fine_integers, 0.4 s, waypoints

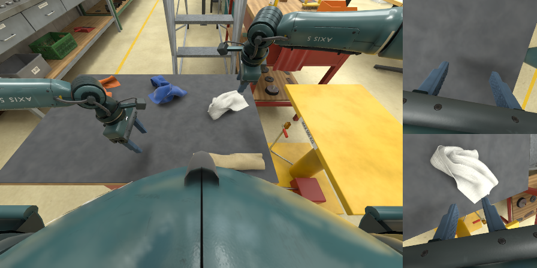R 562 -139 969, 35 1 -94, 94 -1 35, 40. L 384 209 870, 0 -25 -97, -100 -1 0, 70. Base. Head 0 54. Camera 102 0 1299, 58 0 -81, 0 -100 0
56160,-13938,96866,20357,20258,3728,4043,38402,20859,87002,20927,-20814,2728,7041,0,0,0,14,9497

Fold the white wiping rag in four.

57562,-14339,97247,20212,20122,3957,4043,38405,20863,86998,20924,-20811,2728,7041,0,8,0,20,9493
